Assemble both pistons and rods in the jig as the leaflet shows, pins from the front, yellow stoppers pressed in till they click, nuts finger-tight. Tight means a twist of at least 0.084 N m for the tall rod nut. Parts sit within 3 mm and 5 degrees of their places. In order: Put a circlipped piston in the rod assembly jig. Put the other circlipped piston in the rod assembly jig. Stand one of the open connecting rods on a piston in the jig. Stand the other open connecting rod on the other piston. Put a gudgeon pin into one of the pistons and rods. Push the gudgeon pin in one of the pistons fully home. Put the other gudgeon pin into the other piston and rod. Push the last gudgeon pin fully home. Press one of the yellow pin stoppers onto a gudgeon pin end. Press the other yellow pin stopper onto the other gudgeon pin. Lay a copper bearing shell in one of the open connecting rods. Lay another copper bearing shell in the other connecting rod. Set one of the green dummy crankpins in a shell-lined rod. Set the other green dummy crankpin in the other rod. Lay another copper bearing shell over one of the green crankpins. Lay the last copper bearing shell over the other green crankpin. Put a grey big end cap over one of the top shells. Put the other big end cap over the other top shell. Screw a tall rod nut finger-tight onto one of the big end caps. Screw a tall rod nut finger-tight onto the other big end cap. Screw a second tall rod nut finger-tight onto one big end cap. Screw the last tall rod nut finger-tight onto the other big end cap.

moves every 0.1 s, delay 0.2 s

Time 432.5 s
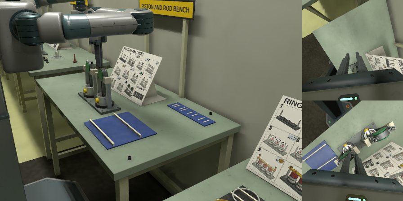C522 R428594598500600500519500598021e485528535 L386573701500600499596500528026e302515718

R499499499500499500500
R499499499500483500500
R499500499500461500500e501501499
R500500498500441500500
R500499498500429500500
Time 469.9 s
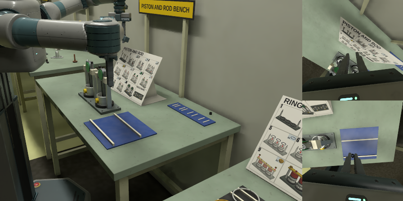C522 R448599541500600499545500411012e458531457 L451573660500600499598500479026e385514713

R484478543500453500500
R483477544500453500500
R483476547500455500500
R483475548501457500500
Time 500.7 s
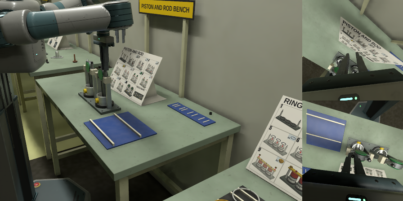C522 R438595582500600500455500589012e464518502 L451573660500600499598500479026e386514713

R499500499500577500500
R499500499500565500500
R499500499500543500500
R499500499500522500500
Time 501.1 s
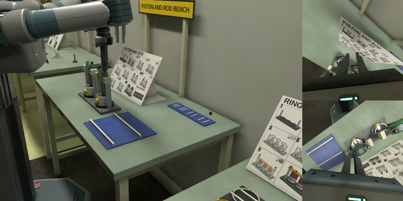C522 R438595582500600500523500597012e463516502 L451573660500600499598500479026e386514713

hold
hold
hold
hold
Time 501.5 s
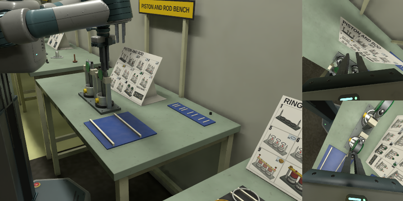C522 R438595582500600500557500582012e463514503 L451573660500600499598500479026e386514713

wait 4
R499500498500500500514
R499500498500500500509
hold
hold
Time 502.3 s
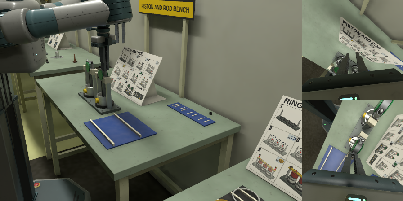C522 R438595582500600500557500582025e463514502 L451573660500600499598500479026e386514713

R498499499500493500500
R498499499500473500500
R498499499500450500500
R499499499500434500500e501507501
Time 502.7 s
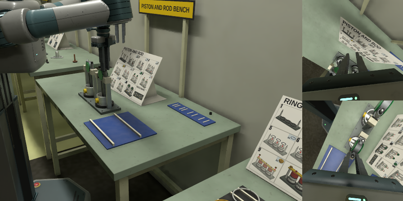C522 R438595582500600500557500582021e463514502 L451573660500600499598500479026e386514713

R499499499500426500500
R500499499500423500500
R499499499500421500500
R499499499500421500500
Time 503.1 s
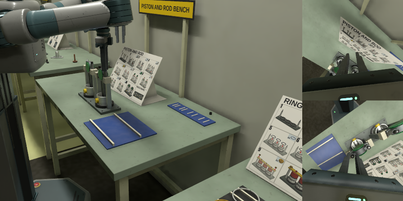C522 R438595582500600500492500600021e463517502 L451573660500600499598500479026e386514713

R499499499500421500500
R499499499500421500500e501508501
R499499499500421500500
R499500499500421500500
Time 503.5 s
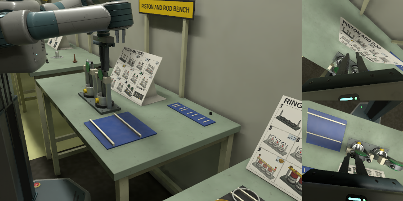C522 R438595582500600500421500561021e464521502 L451573660500600499598500479026e386514713

R499500498500421500500
R499499498500421500500
R499499499501421500500e501508498
R499499499501421500500
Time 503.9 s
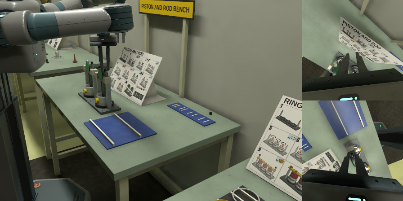C522 R438595582500600499401500483021e464523502 L451573660500600499598500479026e386514713

R499499499500421500500
R499499499500421499500
R499499499500421499500
R499499499501421500500e500504500
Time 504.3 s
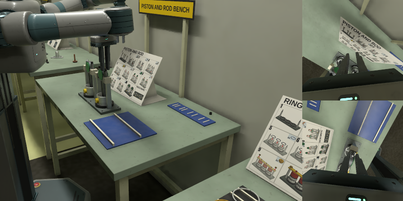C522 R438595582499600500438499422021e464525502 L451573660500600499598500479026e386514713

R499499499500422500500
R499499498500422500500
R499499499500421500500
R499500499500421500500
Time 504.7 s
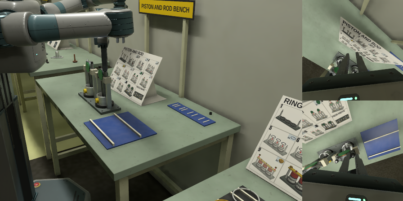C522 R438595582500600500526500403021e464526502 L451573660500600499598500479026e386514713

R499500499500421500500
R499500499500425500500
R499499499500444500500
hold
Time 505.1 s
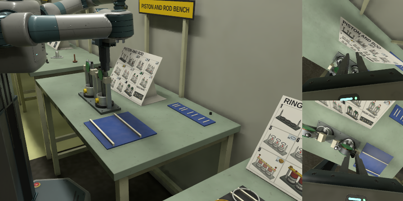C522 R438595582500600500584500445021e465528502 L451573660500600499598500479026e386514713

hold
hold
hold
hold
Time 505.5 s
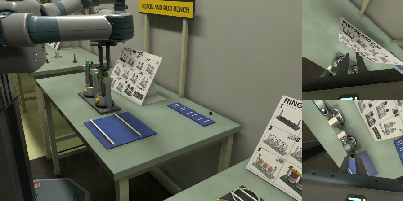C522 R438595582500600499599500490021e465529502 L451573660500600499598500479026e386514713

R498499499501500500479
hold
hold
R499499498500500500500
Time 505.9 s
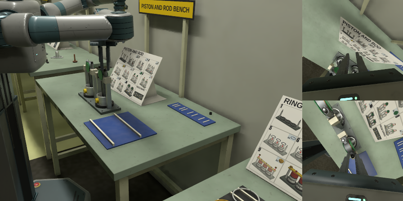C522 R438595582500600500600500491012e465529502 L451573660500600499598500479026e386514713

R499499498500503500500
R499499498500523500500e500497499
R499499499500545500500
R498499499500564500500
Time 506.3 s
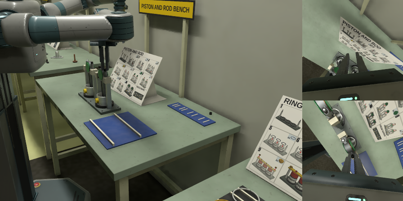C522 R438595582500600500599500489012e465529502 L451573660500600499598500479026e386514713

R498499499500573500500
R498499499500576500500
R498499498500577500500e500495499
R498500498500578500500
